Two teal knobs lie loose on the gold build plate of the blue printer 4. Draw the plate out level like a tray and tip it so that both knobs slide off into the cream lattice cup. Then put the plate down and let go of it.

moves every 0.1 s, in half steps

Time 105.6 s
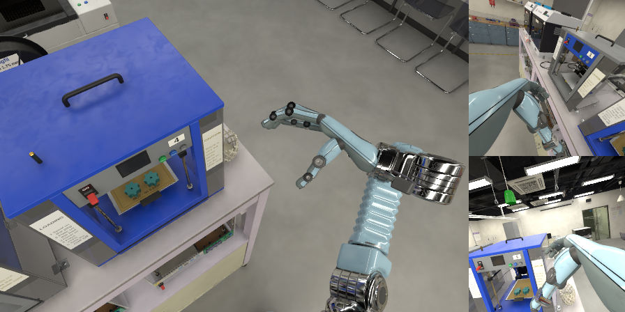C559 R528623327424560475456481588108t516523626i525655627m507655627r489656622l472656603e601664345 L446643230497560580587462532108t516477626i525345627m507345627r489344622l472344603e491638141

Rt500501500i500499500m500499500r500499500l500499501
R496504509503502499500t500508502i500488500m500488500r500488500l501493503
R491510523505504498500t500510502i500488500l500491503
R481516544511506501500t500510500i500488500m500488500r500488500l500489501
R473524567517510501500t500512500i500488500m500488500r500488500l500489499
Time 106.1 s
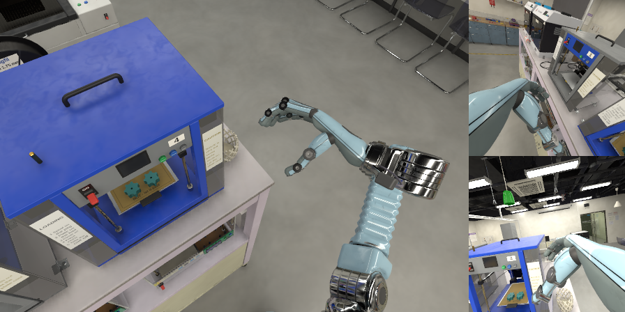C559 R524626335423561481459475588091t516534628i525641627m506641627r489642622l473643607e604667344 L446643230497560580587462532108t516477626i525345627m507345627r489344622l472344603e491638141

R468530582519516502500t500511500i500488500m500488500r500488500l500489499
R467530588520518505500i500488500m500488500r500488500l500489500
R467532588521518508500t500506499i500488500m500488500r500488500l500488500
R468534587523520509500t500504499i500488500m500488500r500488500l500488500e525536485 Le501500498
R469536585523522509500t500510500i500488500m500488500r500488500l500488500e519530487
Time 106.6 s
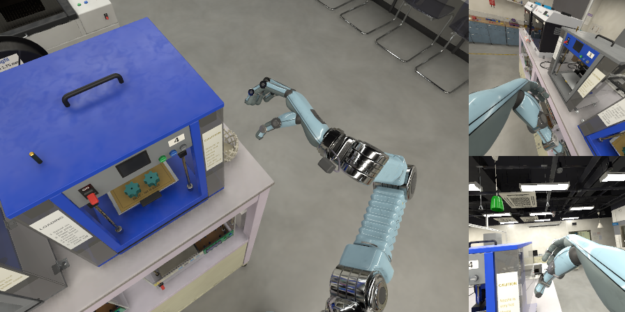C559 R515635360419559506475457587060t516545628i525621627m506621627r489621622l473623606e611679341 L446643230497560580587462532108t516477626i525345627m507345627r489344622l472344603e491638141

R472538582525524508500t500511500i500490500m500490500r500490500l500495500e512532493
R474544574528522507500t500512500i500495500m500495500r500495500l500495500e505532494
R474550563529522505500t500512499i500497500m500497500r500497500l500496500e504530495
R479554550530520503500t500511499
R484558539531520499500t500501500i500497500m500498500
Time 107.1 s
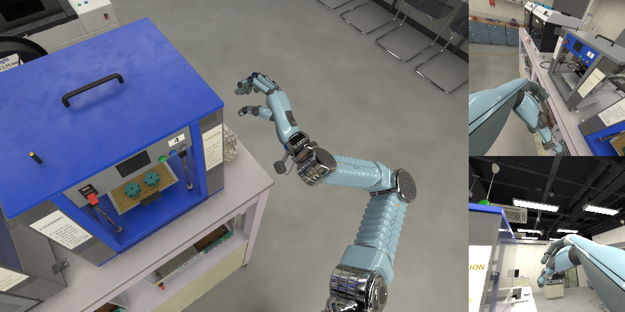C559 R508648380422550537494434575034t516563627i525613627m506613627r489613622l473616606e612688340 L446643230497561580587462532108t516477626i525345627m507345627r489344622l472344603e491638141

R490560531529522496500t500506500i499493499m500496499
R495562520527522495500t500503500i500498500m500499500
R502562510527522495500t500511498i500496499m500498499e494540493
R506560501527522495500t500503499i500502500m500501500e495538491
R511556490528522498500t500499499i500504500m500502500e492542489
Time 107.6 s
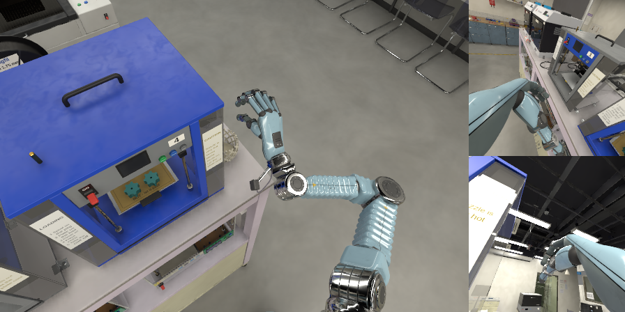C559 R509664385434539565505416554024t516569626i524609627m506611627r489613622l473616606e610699338 L446643230497561580587462532108t516477626i525345627m507345627r489344622l472344603e491637141

R512554479527522499500m500502501e490546489
R513554464527522499500e486548487
R514552451526522501500t500498500e483550485
R514550434524520505500e477556483
R510550418523520507500e467564480
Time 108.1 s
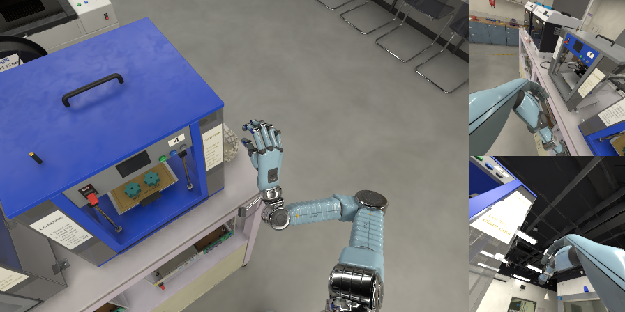C559 R513678371449518585516406529029t516567626i525612627m506613627r489613622l473616606e605714334 L446643230497561580587462532108t516477626i525345627m507345627r489344622l472344603e491637141

R506546408518520509500e457570475
R497540403514518509500e448574471
R486534405506514505500e439574464
R473528407499512502500e429574459
R461518410494510495500e418568454
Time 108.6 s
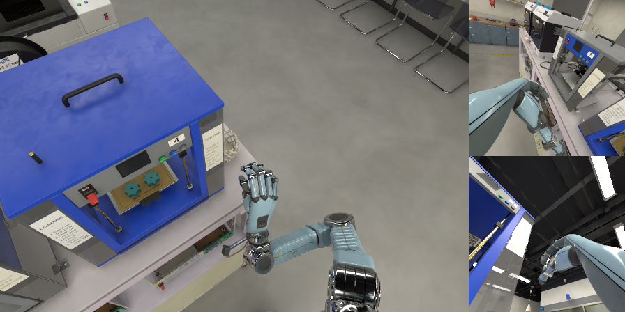C559 R510688345462509592525405519029t516567626i525612627m506613627r489613622l473616606e589735324 L446643230497561579587462532108t516477626i525345627m507345627r489344622l472344603e491637141

R447510415489506490500e409562450
R436498421486502487500e401552446
R429488426486500482500e396542444
R426478432485496480500e392530442
R424468437484492477500e389518440
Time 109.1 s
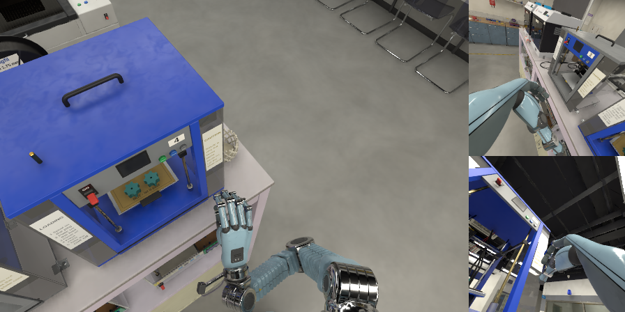C559 R492686323465526590511406532029t516567626i525612627m506613627r489613622l473616606e561748309 L446644230497561580587462532108t516477626i525345627m507345627r489344622l472344603e491637141

R423460443483490476500e388506438
R425454449483486476500e387494435
R427450454483484476500e391482437
R430448460483482476500e389462458
R439452466483478476500e397450475
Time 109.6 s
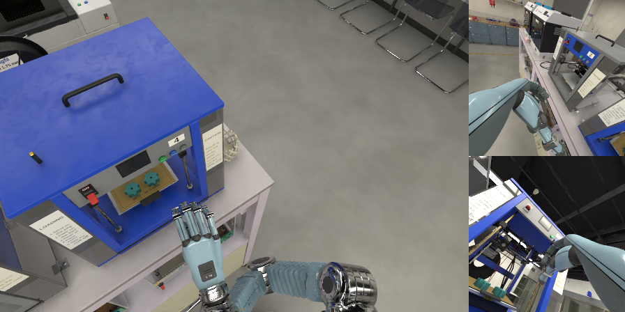C559 R472674309462549579485413547029t516567626i525612627m506613627r489613622l473616606e529745292 L446643230497560580587462532108t516477626i525345627m507345627r489344622l472344603e491637141

R446460474482478478500e413454468
R458468480484480482500
R473480487490486489500
R487490494495492496500
R496496500499496497500
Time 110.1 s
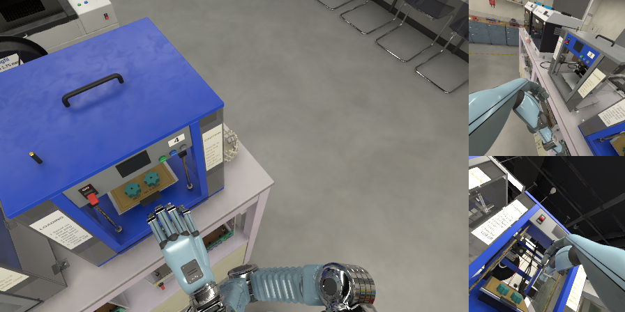C559 R463668304459561568469421553029t516567626i525612627m506613627r489613622l473616606e514736285 L446643230497560580587462532108t516477626i525345627m507345627r489344622l472344603e491637141

hold
hold
R500502500
R500512504501496503500
R499526511505494504500
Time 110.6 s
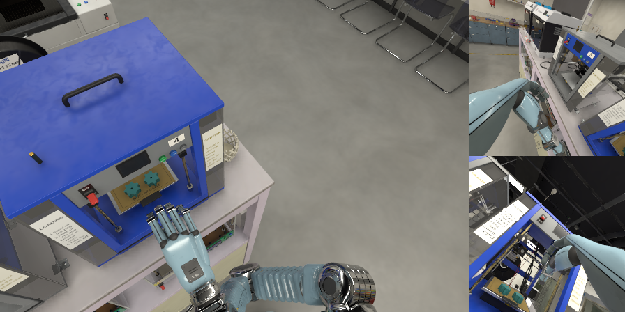C559 R463670305457560567469420551029t516567626i525612627m506613627r489613622l473616606e515737285 L446644230497560580587462532108t516477626i525345627m507345627r489344622l472344603e491637141

R499546521508490506500
R498562528512486508500
R496570531513482510500e617540576
R493570532513482510500e619524576
R490568535514486509500e608510567
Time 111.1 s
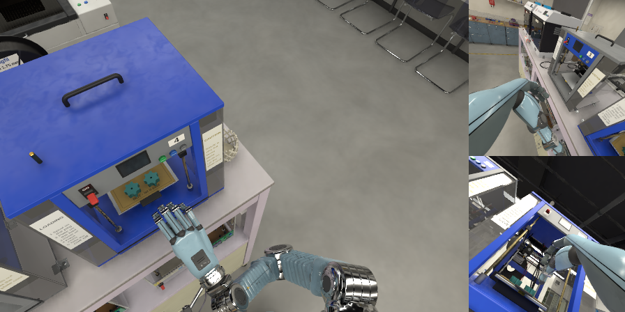C559 R461687313443548567469412537029t516567626i525612627m506613627r489613622l473616606e542747302 L446643230497560580587462532108t516477626i525345627m507345627r489344622l472344603e491638141

R484566539514488509500e591498556
R474556545511492510500e563490545
R468542549509496509500e530486534
R464528547507498508500
R467518542505498504500
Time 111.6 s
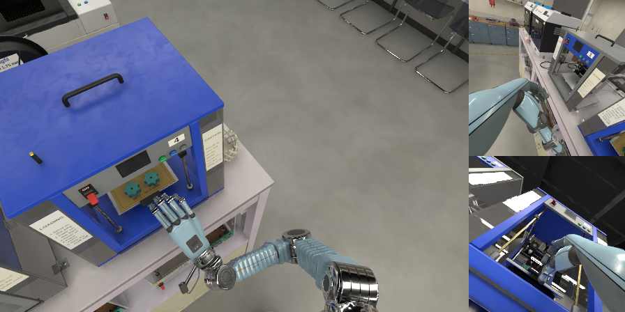C559 R452699326436536568475407526029t516567626i525612627m506613627r489613622l473616606e557745314 L446644230497560580587462532108t516477626i525345627m507345627r489344622l472344603e491638141

R473508534503500504500
R478504527
R482502520
R487500518500500500500t500502502i500495501m500495500r500495500l500495500
R491500514t500505500
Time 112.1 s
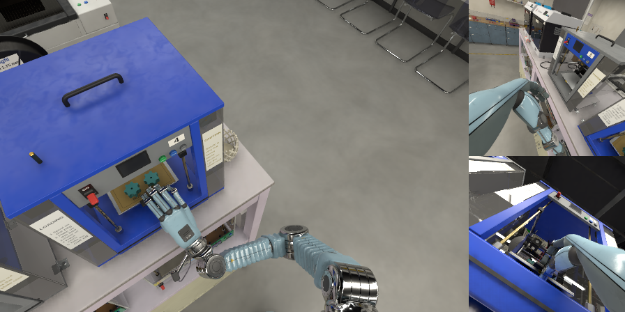C559 R447700333436535569476406525025t516568627i525610627m506610628r489611622l473613606e554743317 L446643230497560580587462532108t516477626i525345627m507345627r489344622l472344603e491637141

R493500510t500506499i500495500m500495499r500495500l500495500
Rt500504500i500499499m500500499r500497500l500497500
Rt500508499i500496499m500498499
Rt500501500i500495500m500496501r500495500l500495500
Rr500495500l500495500
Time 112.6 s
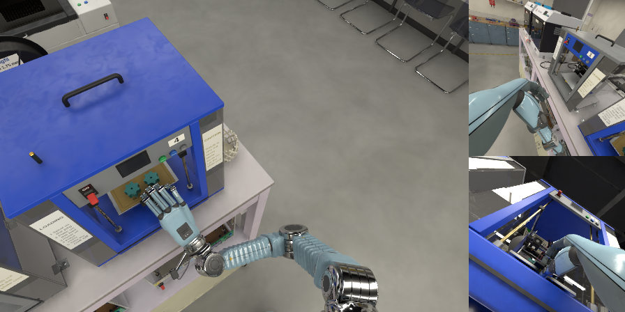C559 R446700334436535568476406525011t516577626i525603627m506605627r489605623l472607606e554742317 L446643230497560580587462532108t516477626i525345627m507345627r489344622l472344603e491637141

Rt500502500i500496501m500496501r500495500l500495500
Rt500504500i500496500m500495500r500495500l500495500
Rt500502500i500501500m500495500r500495500l500495500
Rm500500499r500495500l500495500
Rt500505498i500497499m500499499r500499500
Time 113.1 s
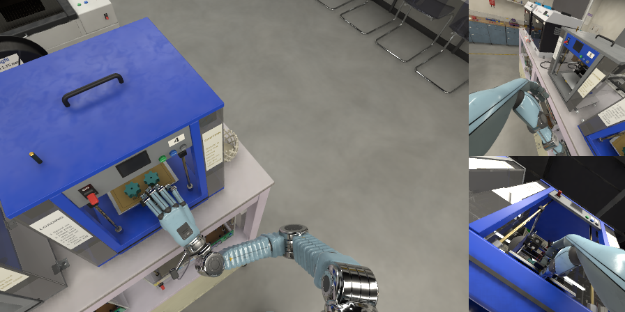C559 R446700334436535569476406525008t516577627i525603627m506601627r489599623l472599606e554742317 L446643230497560580587462532108t516477626i525345627m507345627r489344622l472344603e491637141

Rt501514495i499491498m500496498r500498499l500499500
Rt502521491i498487496m500493498r500497499
Rt502522490i498487496m500492497r500496498
R500500500500500500500t502520491
Rm499492498
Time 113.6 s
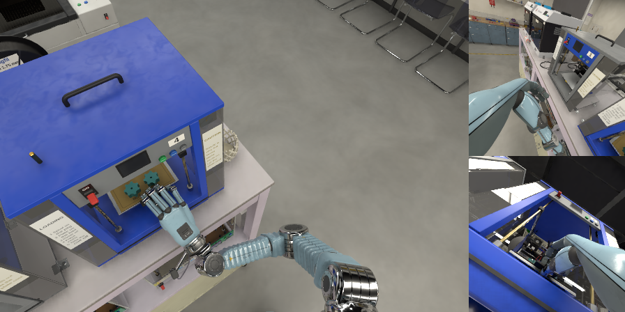C559 R446700334436534569477406524002t516582625i525600627m507601627r489600622l472598606e554742318 L446643230497560580587462532108t516477626i525345627m507345627r489344622l472344603e491638141

R501500498i498487496
R506500492501500503500
R512502484505500504500
R519504474510502507500
R526504464515502511500
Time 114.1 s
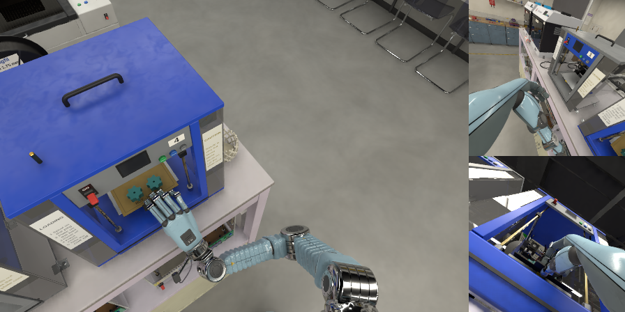C559 R449700329435525571482403517001t516583625i524600627m506600627r489599622l472598606e555743317 L446643230497561580587462532108t516477626i525345627m507345627r489344622l472344603e491638141

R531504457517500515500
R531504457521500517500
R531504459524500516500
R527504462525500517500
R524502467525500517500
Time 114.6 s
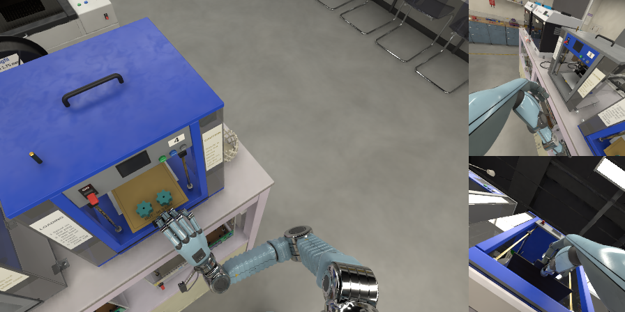C559 R457700318433499574497400496000t516584625i524601627m506600627r489599622l472598606e559744316 L446643230497561580587462532108t516477626i525345627m507345627r489344622l472344603e491637141

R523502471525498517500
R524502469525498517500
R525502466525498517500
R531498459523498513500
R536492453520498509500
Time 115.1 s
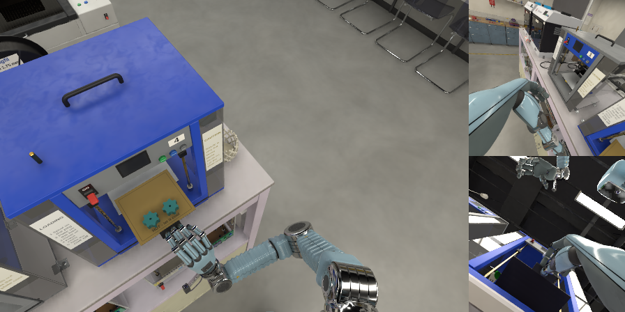C559 R465700308433473569511404473000t516584625i524601627m506600627r489599622l472598606e560742319 L446644230497561580587462532108t516477626i525345627m507345627r489344622l472344603e491638141

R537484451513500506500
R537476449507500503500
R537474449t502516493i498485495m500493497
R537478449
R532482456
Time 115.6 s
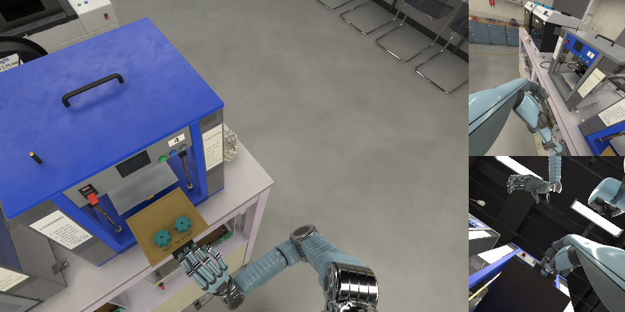C559 R475694294433469568512406469000t516584625i524601628m506600628r489599622l472598606e565744317 L446643230497561580587462532108t516477626i525345627m507345627r489344622l472344603e491638141

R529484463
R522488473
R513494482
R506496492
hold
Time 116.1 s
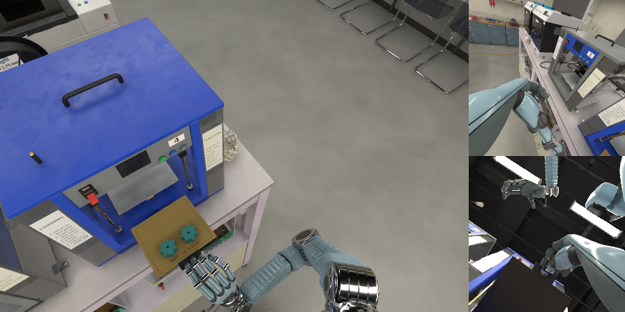C559 R479692288434469568513406469000t516584625i524601628m506600628r489599622l472598606e567746314 L446643230497561580587462532108t516477626i525345627m507345627r489344622l472344603e491638141

hold
hold
R495502506505500503500
R487508514506500505500
R476512526510502507500
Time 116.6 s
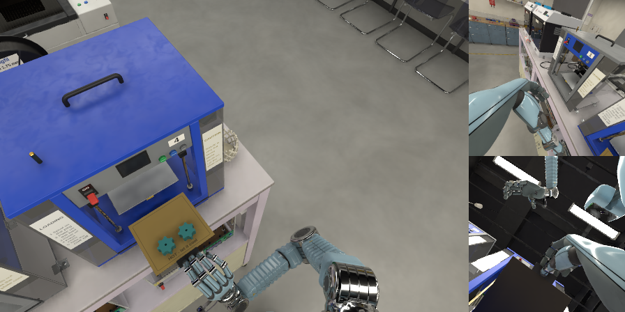C559 R477693290434465567515407466000t517584625i524602628m506600628r489599622l472598606e565745316 L446643230497560580587462532108t516477626i525345627m507345627r489344622l472344603e491637141

R471516537513502510500t502515493i498484494m500492496
R466518544513502510500
R464518547510502507500
R464518547507502503500
R467518546
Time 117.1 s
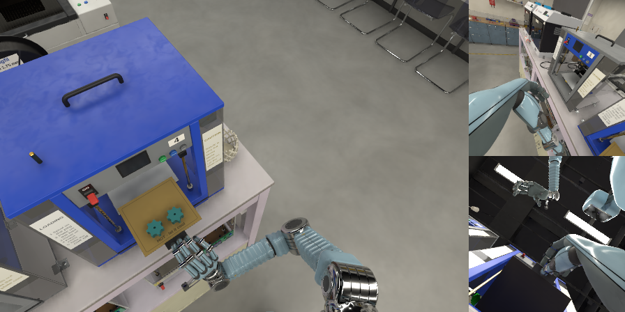C559 R468698303438454564521412457000t517584625i524602628m507600628r489599622l472598606e557740321 L446643230497561580587462532108t516477626i525345627m507345627r489344622l472344603e491637141

R467512546496500498500
R466508548491500496500
R469504543485502490500
R471500537478504485500
R479496530475502483500
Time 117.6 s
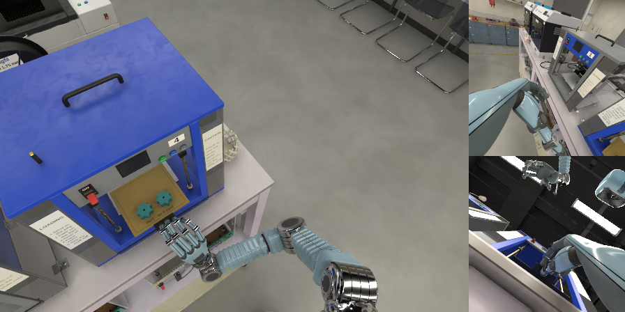C559 R459700315436469570512406469000t517584625i524601628m507599627r489599622l472598606e553740321 L446643230497561580587462532108t516477626i525345627m507345627r489344622l472344603e491637141

R484494524472502484500
R487494518472502484500
R489494515473502483500
R489494515473502483500
R489494515473502483500
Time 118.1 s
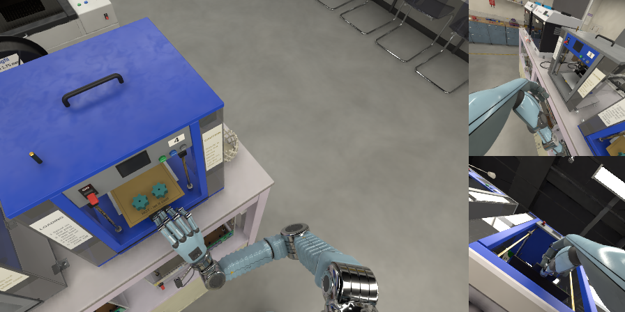C559 R455700321435499576496400496000t516583625i524599626m507599626r489598621l472598606e556743318 L446643230497560580587462532108t516477626i525345627m507345627r489344622l472344603e491638141

R488494516472502484500
R487494518474502485500
R489496515479502488500i499488496m499493497r500498501
R493498510485502490500t501514494i499491497m499495498
R497500507492500494500t500505498i500497499m500498499r500499500
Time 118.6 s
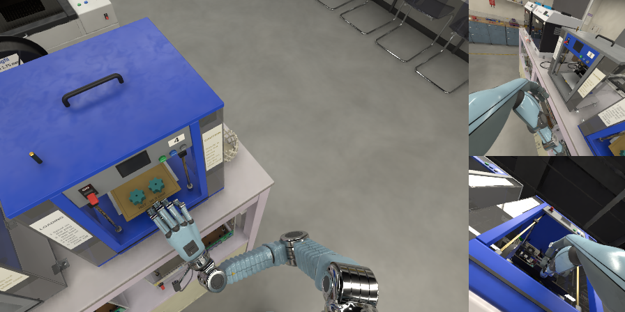C559 R452700324437522575485402515002t516581626i524598626m506599626r489597622l472598606e555745313 L446643230497560580587462532108t516477626i525345627m507345627r489344622l472344603e491637141

Rt500499500i499501500m501501500r500501499l500501500
Rt500499500i500503501m501503501r500504499l500504500
Rt500496500i500505501m500505501r500505500l500506500
Rt500491502i500509501m500508501r500508501l500511500
Rt500491502i500510501m499506501r500508501l500509500
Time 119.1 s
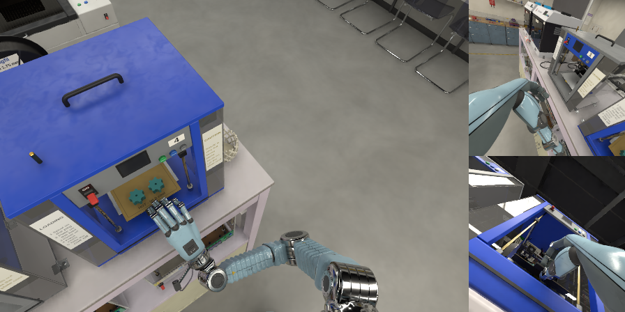C559 R452700325437522574484403516016t516574627i524606627m507606627r489605622l472608606e556745313 L446644230497561580587462532108t516477626i525345627m507345627r489344622l472344603e491638141

Ri500504500
Rt500499500i501499500
hold
hold
hold
R499498502
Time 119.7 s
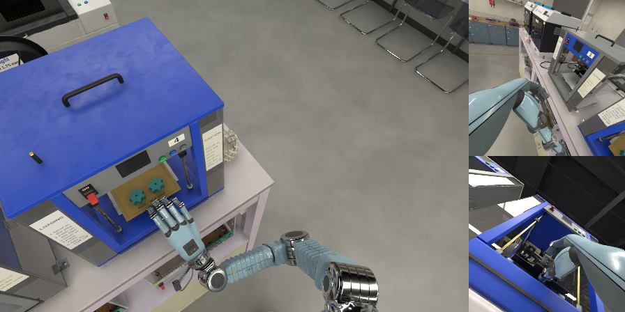C559 R452700325437522574484403516020t516571628i525608627m506608627r489608622l472611606e556745313 L446643230497560580587462532108t516477626i525345627m507345627r489344622l472344603e491638141

R497498507497498501500
R497500512497494501500
R496500513497494501500t500501499r500497500l500497500
R497498512497496501500t500504499i499497500m500498500
R496498509500496500500t500502499i500497500m500497500
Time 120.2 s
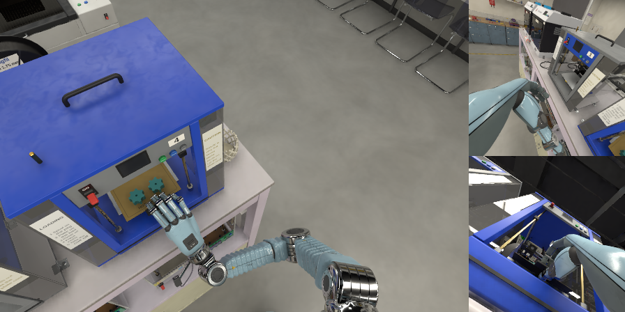C559 R450700328434523571484403517017t516573627i525606627m506607627r489606622l472608606e556744315 L446643230497561580587462532108t516477626i525345627m507345627r489344622l472344603e491638141

hold
hold
hold
Rt500506500i500495500m500495500r500495500l500495500
hold
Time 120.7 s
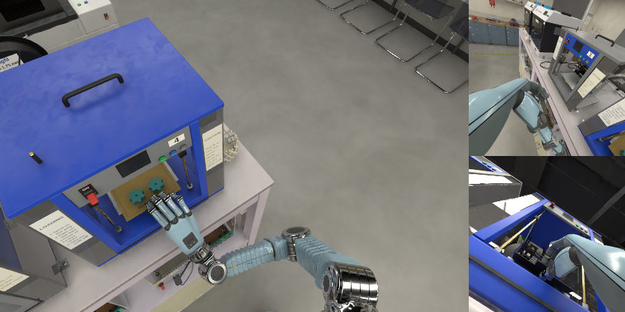C559 R450700328433523571484403517010t516576627i525602627m506603627r489603622l472605606e556744316 L446643230497560580587462532108t516477626i525345627m507345627r489344622l472344603e491638141

Rt500502500i500495500m500495500r500495500l501495500
Rt500501500i500495500m500495500r500495500l501494500
Rt500506498i499500500m500495500r500495500
Ri499498499m500499499r500495500l500496500
Rt501513495i498493498m500498498r500498499
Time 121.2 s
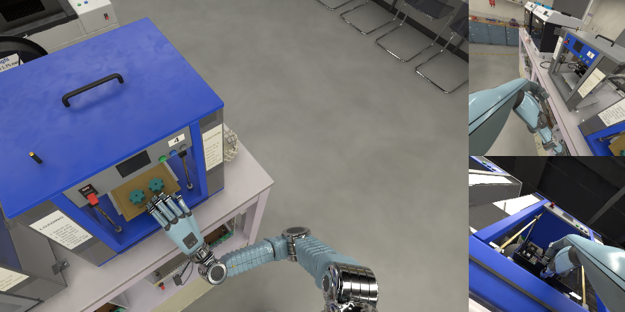C559 R450700328433523571484403517003t516580626i525600627m506599628r489598623l473598606e556744316 L446643230497560580587462532108t516477626i525345627m507345627r489344622l472344603e491638141

Rt502520491i498487496m500494497r500497499
Rt503521491i498486496r500496499
Rm499493497r500496499
hold
R504500497
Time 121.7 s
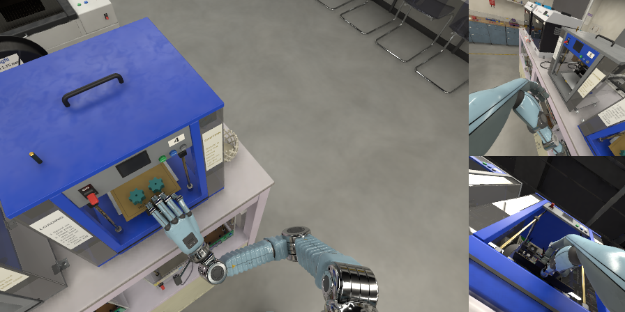C559 R450700328433522571484403516001t516582625i525599627m506599627r489598622l472598606e556744316 L446643230497560580587462532108t516477626i525345627m507345627r489344622l472344603e491638141

R507500490501500503500
R515502478508502506500
R521502470514502509500
R524500467516502512500
R524502467520500514500
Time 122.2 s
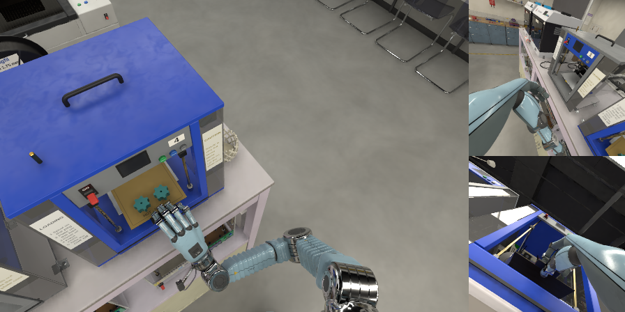C559 R455700321433508574493400504000t516582625i525599627m506599627r489598622l472598606e558744315 L446643230497561580587462532108t516477626i525345627m507345627r489344622l472344603e491638141

R524504469522500515500
R522502473524500516500
R519502474525498517500
R519502474525498517500
R520502472524498516500t502517492i498486494r500495498
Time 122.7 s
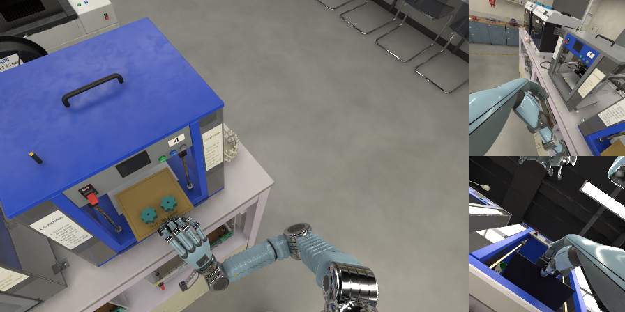C559 R461700313433481572507402481000t516583625i525600628m506599627r489598623l472598606e559743318 L446643230497561580587462532108t516477626i525345627m507345627r489344622l472344603e491638141

R524502467524498514500
R529498463523500513500
R533492458518500509500
R534484456512498503500
R533478454505498503500
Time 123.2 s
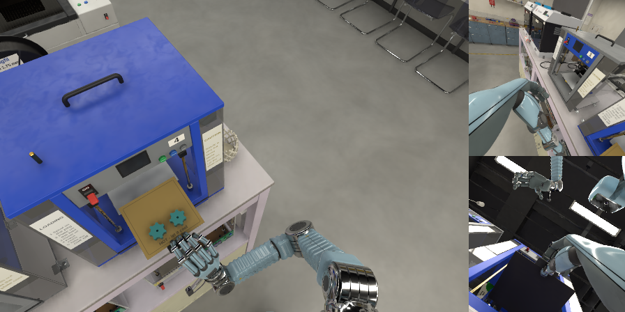C559 R469697302434465566515407467000t516584625i525600628m506599627r488598622l472598606e561742319 L446643230497561580587462532108t516477626i525345627m507345627r489344622l472344603e491638141

R533476454
R534478452
R532480456t501515493i497484494
R529484463
R523490471502500501500
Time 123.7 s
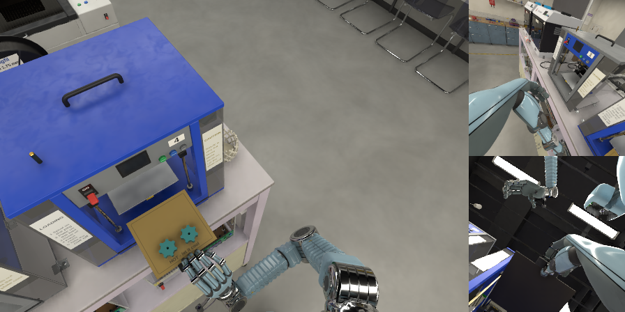C559 R478692290434465566515407467000t516584625i524600628m506599627r488598622l472598606e565745316 L446643230497561580587462532108t516477626i525345627m507345627r489344622l472344603e491638141

R517492479
R510496489
R504498495
hold
R500498500
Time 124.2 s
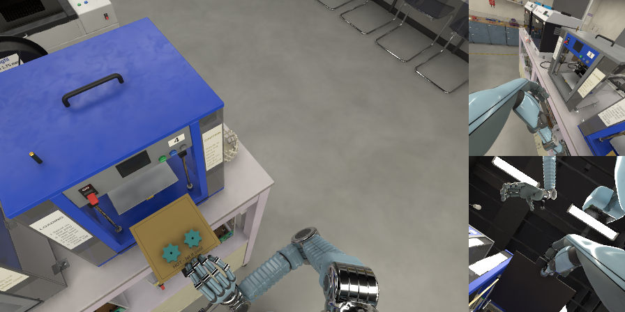C559 R480692288434465566515407466000t516584625i524600628m506599627r488598622l472598606e566745315 L446643230497561580587462532108t516477626i525345627m507345627r489344622l472344603e491638141

hold
R504500497
R511506490498500499500
R524512487497500496500
R539516488495498496500
R555518500495496496500
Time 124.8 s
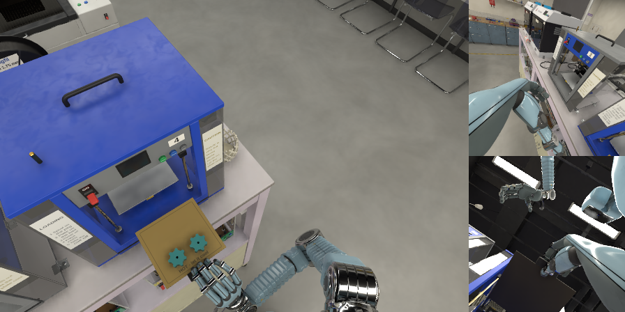C559 R484694285433469567513406469000t516584625i524600628m506599627r488598622l472598606e571746313 L446644230497560580587462532108t516477626i525345627m507345627r489344622l472344603e491638141

R569520517495496496500
R575520533497496496500
R578518546498496499500
R576514554500496500500
R572512559500496500500
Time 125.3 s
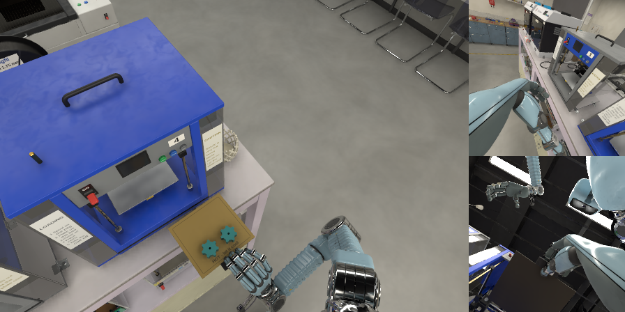C559 R504700295428473564511405472000t516584625i524600628m506599627r488598622l472598606e592735323 L446643230497560580587462532108t516477626i525345627m507345627r489344622l472344603e491638141

R571510560499496502500
R571506560t500514493i498484493
R571504560501498503500
R572502563e558432514
R572502563e572444488
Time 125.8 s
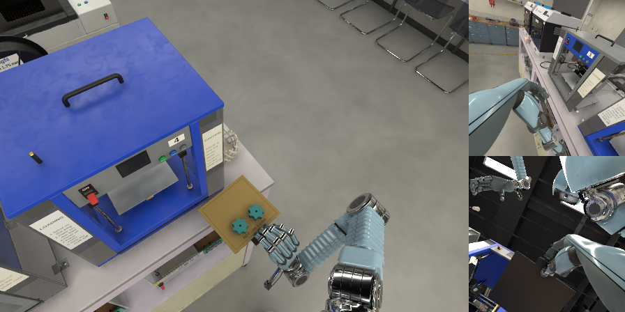C559 R524702312426473561512405473000t515583625i523600628m506599627r488598622l472598606e608715332 L446644230497560580587462532108t516477626i525345627m507345627r489344622l472344603e491638140

R570500562499502502500e575452472
R570498562e575456463
R570496562e569462458 L501500498
R570494562e566468450
R569494564499504502500e561476442
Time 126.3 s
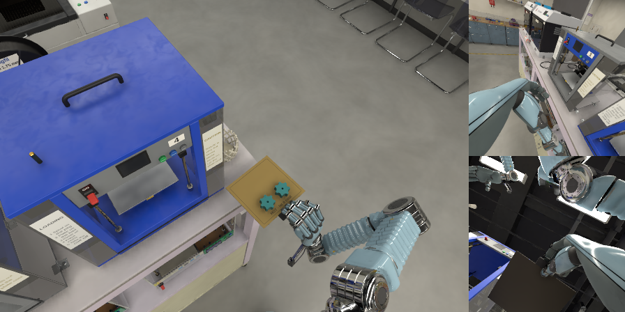C559 R543702329425473561512404473000t515583625i523600628m506599627r488598622l472598606e627702323 L446643230497560580587462532108t516477626i525345627m507345627r489344622l472344603e491638140

R568492566499506502500e551486440
R565490569501506503500e544492441
R556488573501506503500e532504447
R548486580e518504467
R532484586500506500500e503502495
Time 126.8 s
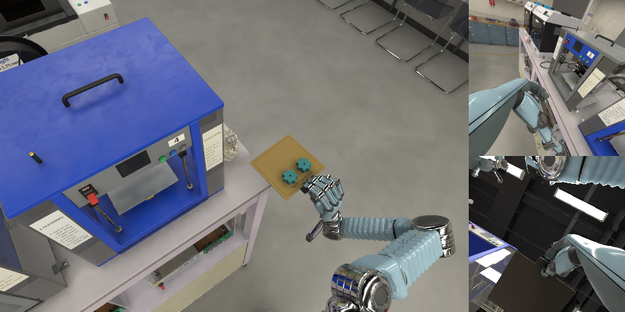C559 R559699348427473563511405472000t515583625i523600628m506599627r488598622l472598606e637699310 L446643230497560580587462532108t516477626i525345627m507345627r489344622l472344603e491637140

R511482589e493512506
R487480589502506501500e482520520
R466478581502508501500t500514494i499484493r500495498
R450480576503508499500
R441486572502506496500
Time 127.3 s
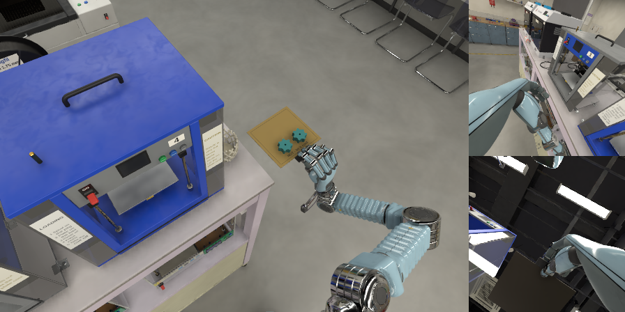C559 R554694371429473565508405470000t515583625i524600628m506599627r488598622l472598606e631702318 L446643230497561580587462532108t516477626i525345627m507345627r489344622l472344603e491638141

R436490569502504496500e449508556
R433496566504504497500e442508557
R435502562504504497500e440516547
R438506555504504495500e443522537
R445508545504502495500
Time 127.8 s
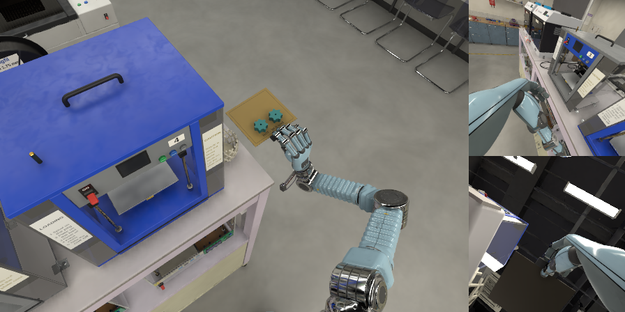C559 R536694389430474566504406467000t515583625i524600627m506599627r488598622l472598606e615706332 L446643230497561580587462532108t516477626i525345627m507345627r489344622l472344603e491637140

R456510537502502496500
R466510526502502496500
R476508517
R486504511501500498500
hold
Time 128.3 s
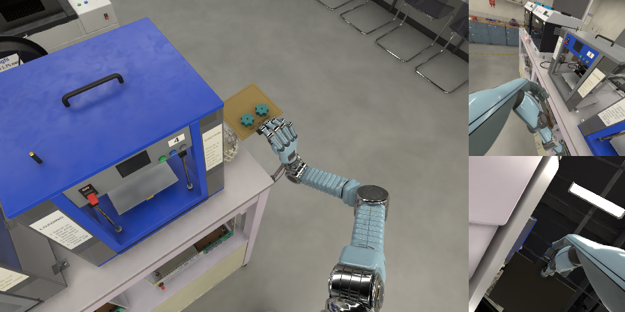C559 R528697396429475566501406465000t515583625i524599627m506599627r488598622l472598606e606709336 L446643230497561580587462532108t516477626i525345627m507345627r489344622l472344603e491637141

hold
hold
hold
R499500497501502498500
R497502496
